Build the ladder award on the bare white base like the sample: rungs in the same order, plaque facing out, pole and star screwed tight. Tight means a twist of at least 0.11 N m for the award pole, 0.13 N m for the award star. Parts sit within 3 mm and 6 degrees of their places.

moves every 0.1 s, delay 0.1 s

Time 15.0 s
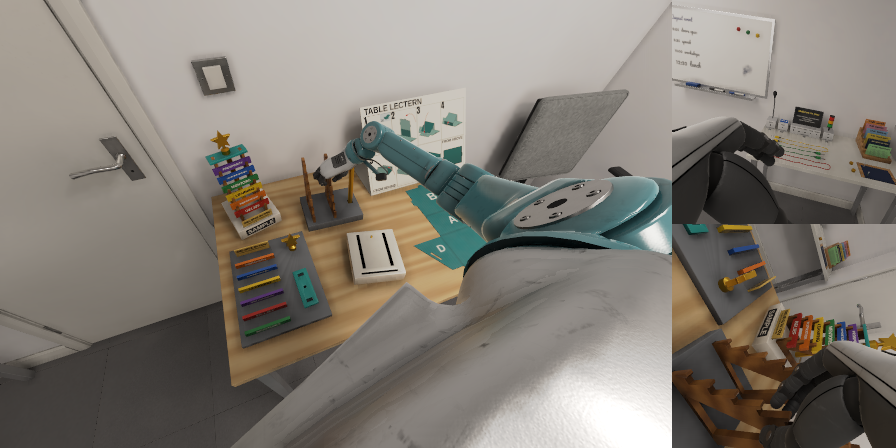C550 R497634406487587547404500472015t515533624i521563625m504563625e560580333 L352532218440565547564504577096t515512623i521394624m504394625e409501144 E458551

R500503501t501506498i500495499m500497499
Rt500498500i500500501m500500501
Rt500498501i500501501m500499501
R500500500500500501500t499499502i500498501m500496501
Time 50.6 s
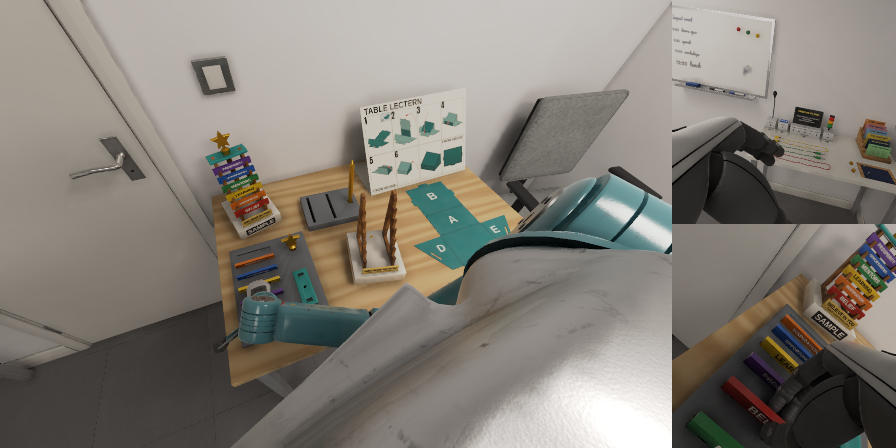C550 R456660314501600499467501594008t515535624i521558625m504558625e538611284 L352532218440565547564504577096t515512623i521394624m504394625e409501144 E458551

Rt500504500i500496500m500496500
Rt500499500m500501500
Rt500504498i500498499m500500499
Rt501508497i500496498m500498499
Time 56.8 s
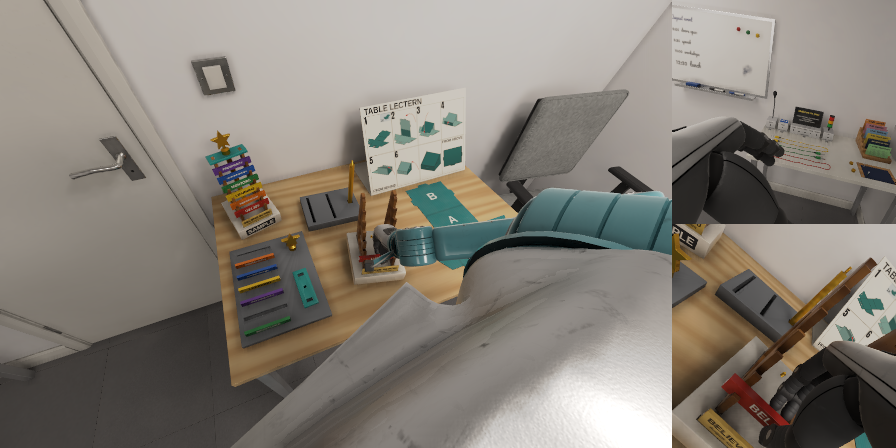C550 R532646345501600501487499599019t515530624i521563625m504563625e602571309 L352532218440565547564504577096t515512623i521394624m504394625e409501144 E458551

hold
hold
R500493500
R500486498501500500500
R501485491505500500500
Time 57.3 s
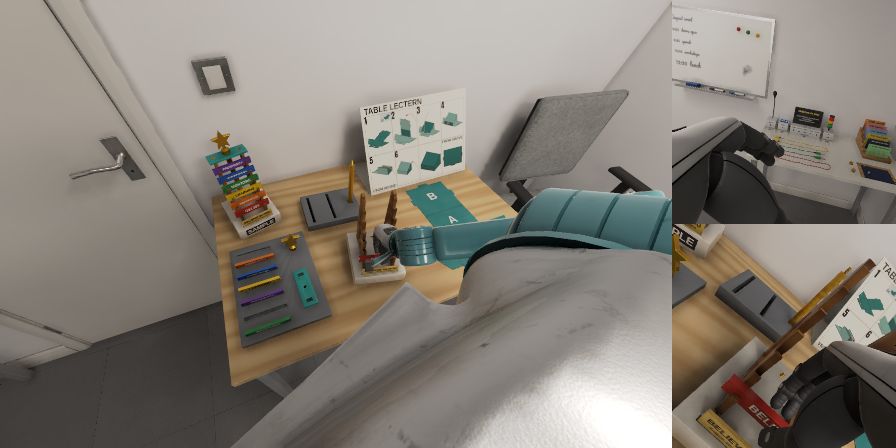C550 R532644345501600501487499599020t515529624i521564625m504564625e603569309 L352532218440565547564504577096t515512623i521394624m504394625e409501144 E458551

R501488483509501501500e506501490
R501490474513501503500e505510479
R497492470516501504500e504521468
R481495472515500504500e494536465
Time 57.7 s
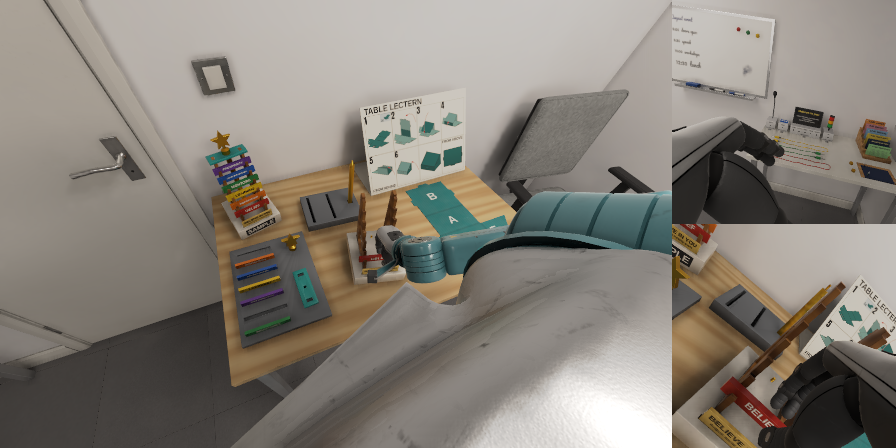C550 R532639337499599516488484598020t515529624i521564625m504564625e605573301 L352532218440565547564504577096t515512623i521394624m504394625e409501144 E458551

R464498479512497504500
R452502488508495504500
R447505495505494504500
R446507502503494504500
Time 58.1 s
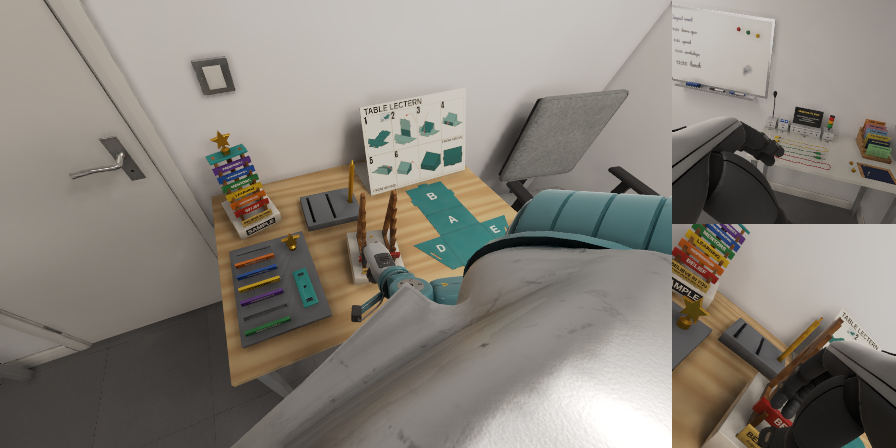C550 R515638330492595532485468593020t515529624i521564625m504564625e594591291 L352532218440565547564504577096t515512623i521394624m504394625e409501144 E458551

R447508507501495505500e461529502
R448509511501495505500e460523506
R449510514500495504500e459520507
R449511515500496504500e458517508
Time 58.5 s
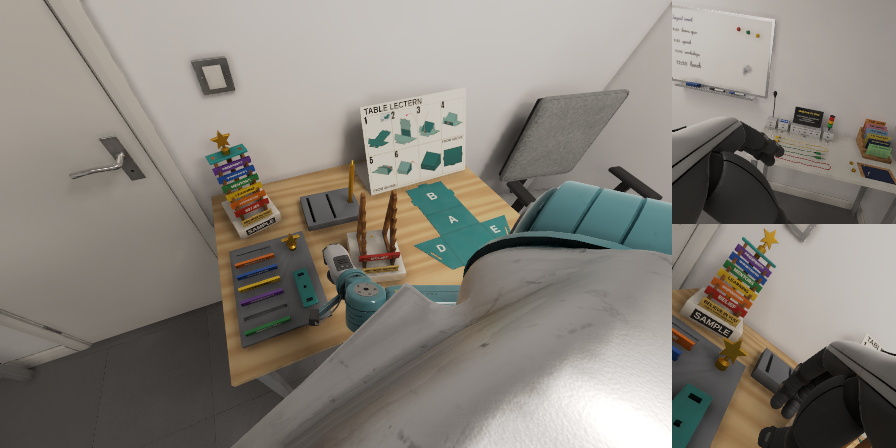C550 R492642334484593533480464591020t515529624i521564625m504564625e576602292 L352532218440565547564504577096t515512623i521394624m504394625e409501144 E458551

R449511515500496503500
R449511516498496501500
R450512517496496499500
R450513518494496497500
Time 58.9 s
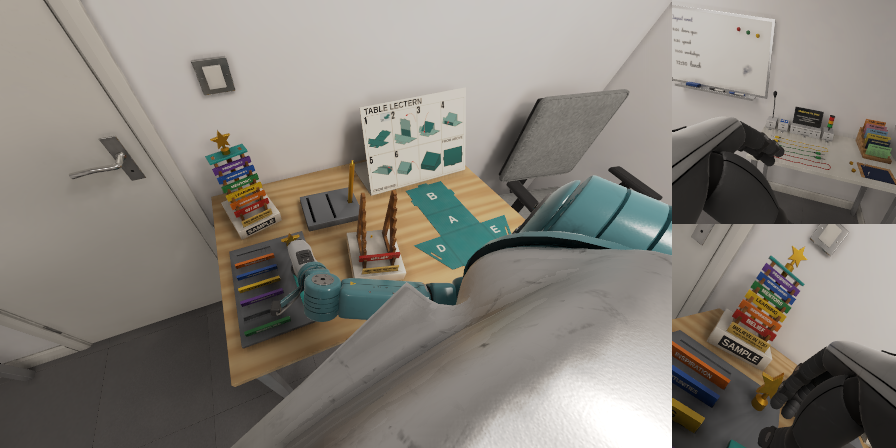C550 R470647341480593531476465591020t515529624i521564625m504564625e556607296 L352532218440565547564504577096t515512623i521394624m504394625e409501144 E458551

R451513519493497494500e446497517
R454512519491497491500e444491519
R459511517490497490500e446487516
R469509513492498492500e457487511
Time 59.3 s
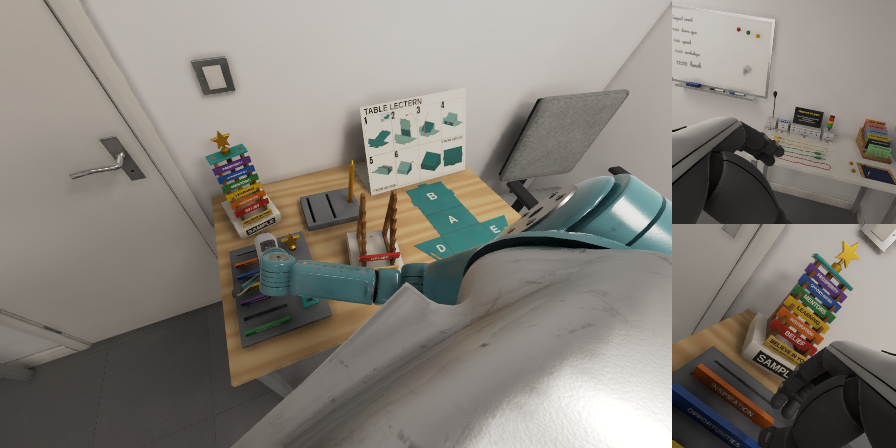C550 R450653348489598519469479593020t515529624i521564625m504564625e533604303 L352532218440565547564504577096t515512623i521394624m504394625e409501144 E458551

R480506509494499494500
R490504504
R497501501499500499500
hold
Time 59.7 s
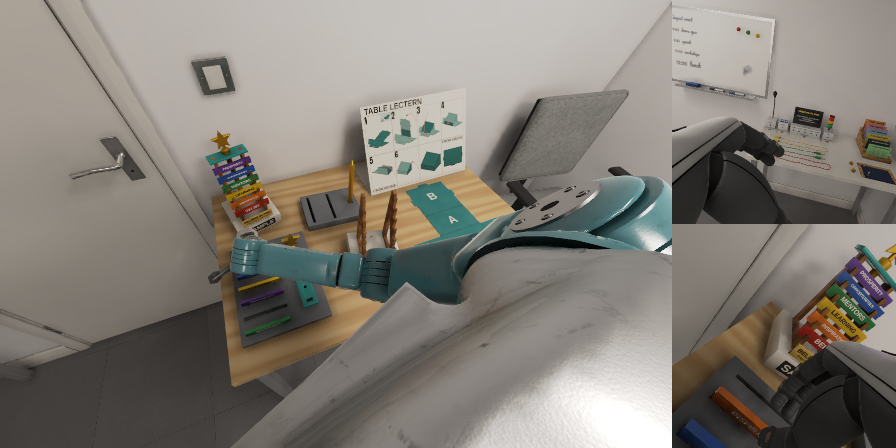C550 R443655351496599511466488593020t515529624i521564625m504564625e524601305 L352532218440565547564504577096t515512623i521394624m504394625e409501144 E458551

hold
R501506501496500499500t500502500i500498500m500498500
R500512502492500498500t500504499i500499500m500499500
R499512503492500497500t500502500m500498500
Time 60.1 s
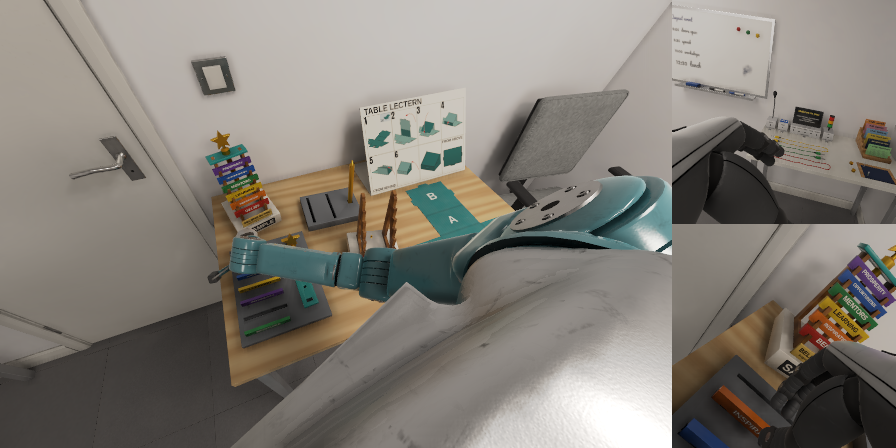C550 R443657351497600508466492594018t515530624i521563625m504563625e523601306 L352532218440565547564504577096t515512623i521394624m504394625e409501144 E458551

R499510502493500498500t500503499i500499500m500499500
R500506501495500499500t500499500
hold
R500500500
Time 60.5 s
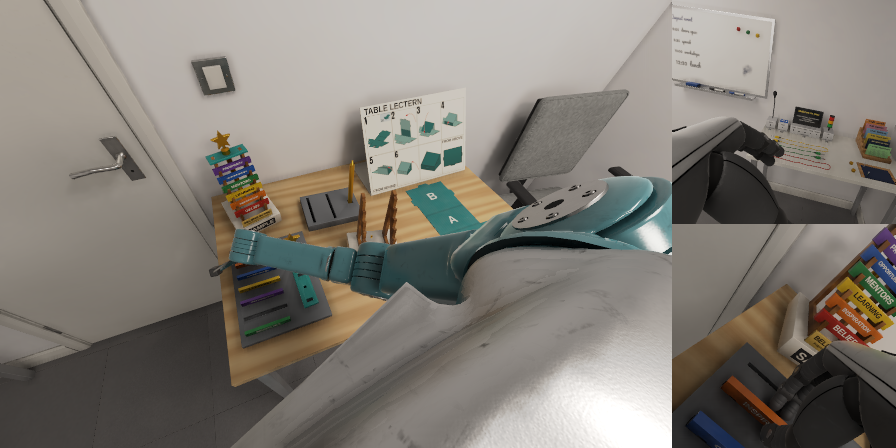C550 R443660352500600499466501594015t515532624i521562625m505562625e520599307 L352532218440565547564504577096t515512623i521394624m504394625e409501144 E458551

Rt500501500i500498500m500498500
Rt500504500i500496500m500496500
Rm500495500
Rt500503500i500496500m500495500
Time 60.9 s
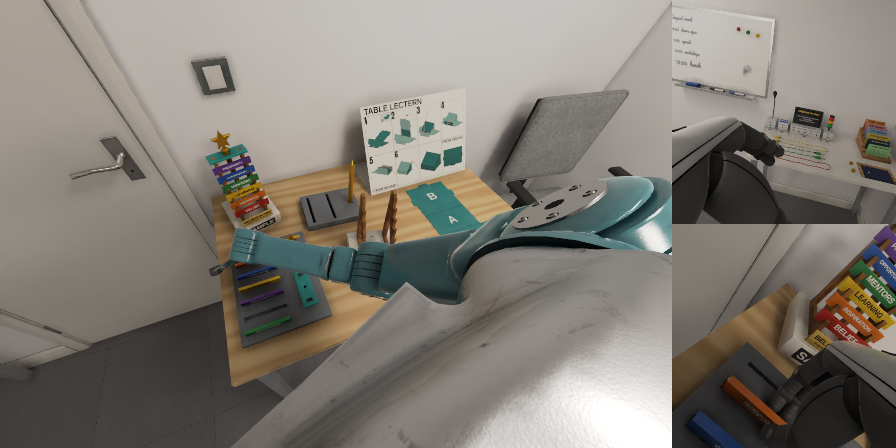C550 R443661352500600499466501594009t515534624i521559625m505559625e520599307 L352532218440565547564504577096t515512623i521394624m504394625e409501144 E458551

Rt500503500i500496500m500495500
Rt500503500i500496500m500495500
Rt500499500i500495500m499500500
Rt500502499i500499499m500499499
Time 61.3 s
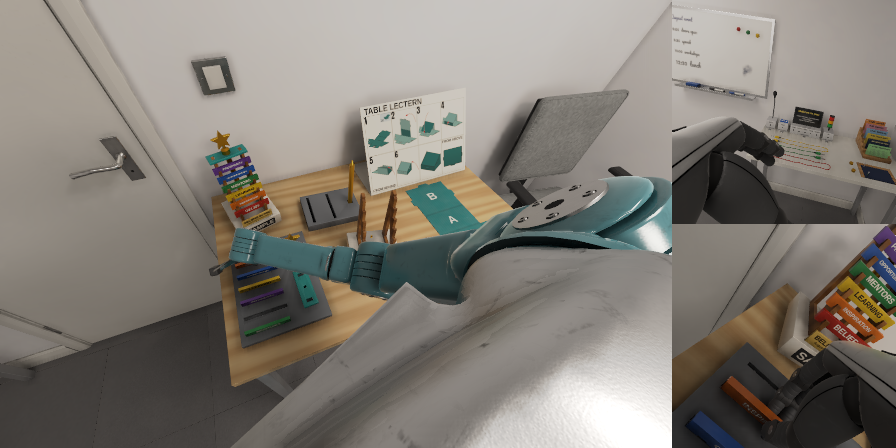C550 R443660352500600499466501594006t515535624i521555626m504555626e520599307 L352532218440565547564504577096t515512623i521394624m504394625e409501144 E458551

Rt501507498i500497498m500498498
Rt501512496i500495497m500497498
hold
Rt501509497m500497499
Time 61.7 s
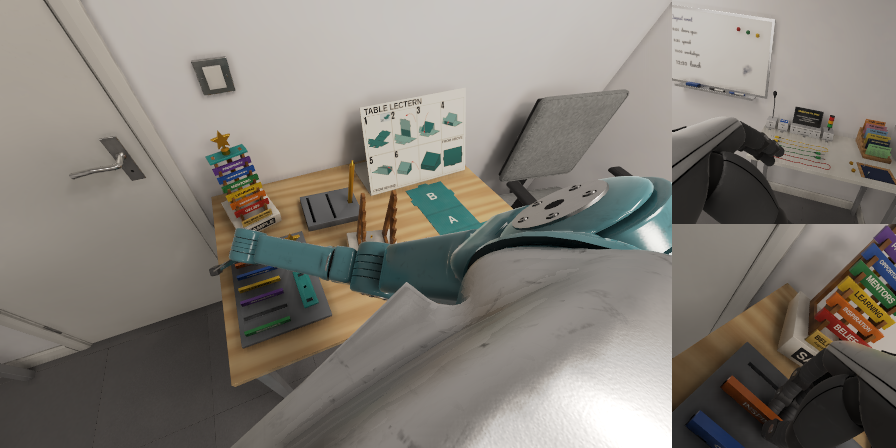C550 R443661352500600499466501594004t515537624i521555625m504556625e520599307 L352532218440565547564504577096t515512623i521394624m504394625e409501144 E458551

Rm500496499
hold
hold
R500491500
R501482499501500500500
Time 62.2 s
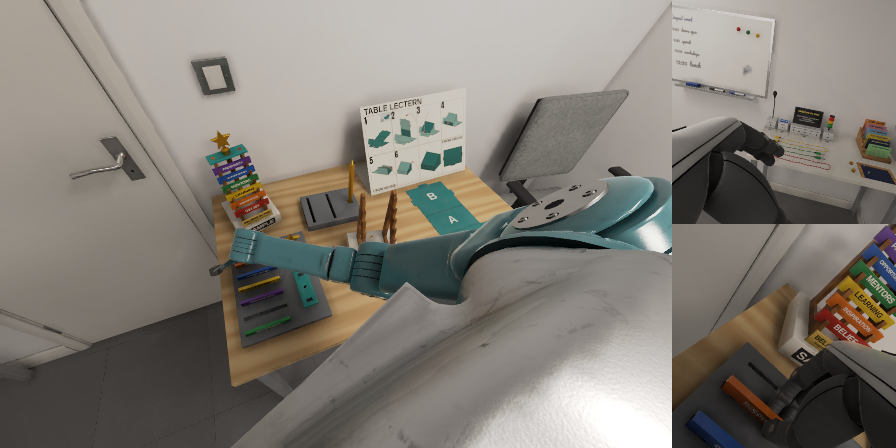C550 R443659352500600499466501594004t515537624i521555625m504555625e521599307 L352532218440565547564504577096t515512623i521394624m504394625e409501144 E458551

R506479497502500502500
R513480495505501505500
R523484491508502509500
R531486487511502511500
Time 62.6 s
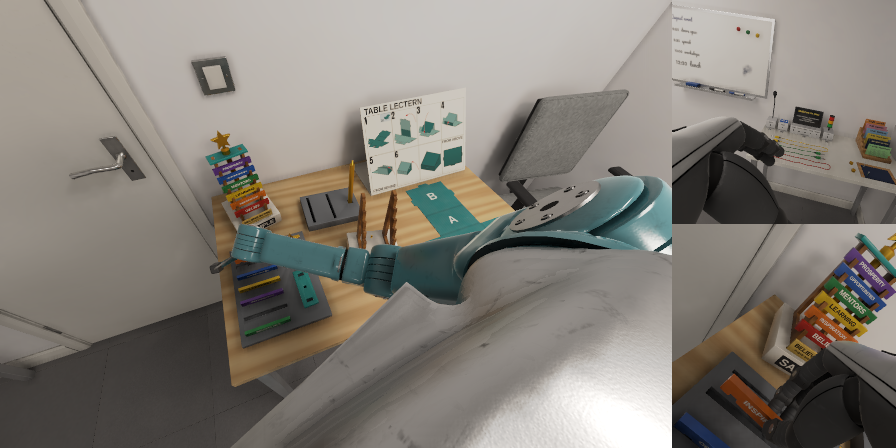C550 R448651350492600506467492594004t515537624i521555625m504555625e531603305 L352532218440565547564504577096t515512623i521394624m504394625e410501144 E458551

R537486485512502513500e557512487
R540485484512502513500
R545485483511503510500
R549485483509504507500
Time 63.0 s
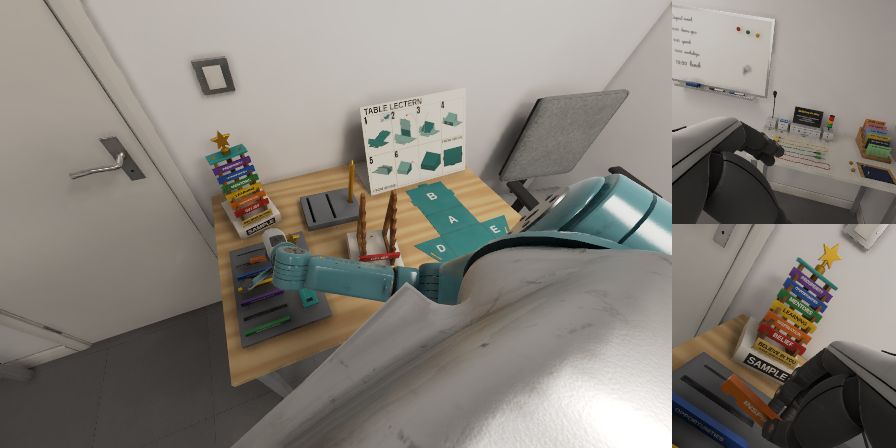C550 R464644343476594524474471592004t515537624i521555625m504555625e555607298 L352532218440565547564504577096t515512623i521394624m504394625e409501144 E458551

R551487484506505502500
R552488486503506498500e543490490
R552489487502506495500e540487493
R552489488501506495500e539484492
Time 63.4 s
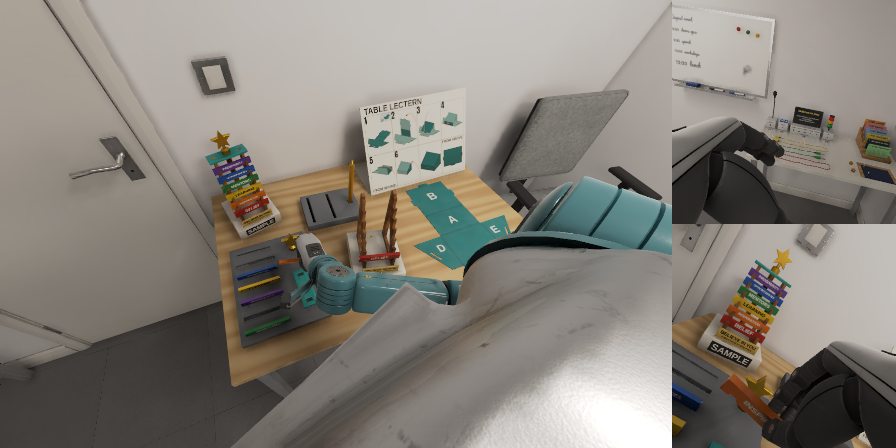C550 R486638337479593531481465592004t516537624i521555625m504555625e575603293 L352532218440565547564504577096t515512623i521394624m504394625e409501144 E458551

R552490490500506495500e539481493
R553490492500506494500e538477496
R554491495499506494500e539472499
R554492500498506495500e539465504
